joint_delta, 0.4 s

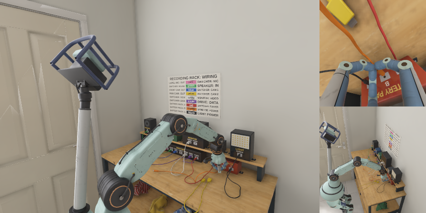R joints 13 42 71 9 43 -44, 647 -137 28, 27 0 -96, 87 43 25, 1, tips 0 -4 133, 11 7 133, -8 5 132. Torso joints 233. Base. Camera -325 -543 628, 72 68 -15, 68 -73 -5

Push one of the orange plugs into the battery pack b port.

R501518469497508506499t500505496i494496496m504498497
